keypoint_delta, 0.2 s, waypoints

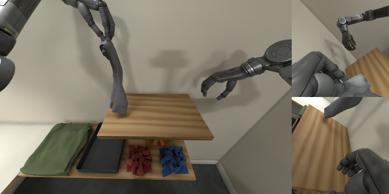R 301 251 364, -12 99 5, -93 -13 34, 44, tips 15 17 125, 21 77 125, 4 76 126, -12 77 122, -28 79 109. L -139 27 400, 27 96 2, -96 27 0, 0, tips 16 -38 126, 22 -54 127, 3 -53 126, -13 -47 121, -27 -49 109. Base. Head 0 35. Camera 707, 0 58 81, 100 0 0

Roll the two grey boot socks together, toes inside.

R500500500495499501503500498t500500500i499499500m500500500r500500500l501501500 L500501487501498519493501519t501475490i498514493m501508496r500500500l500500500 B500500500
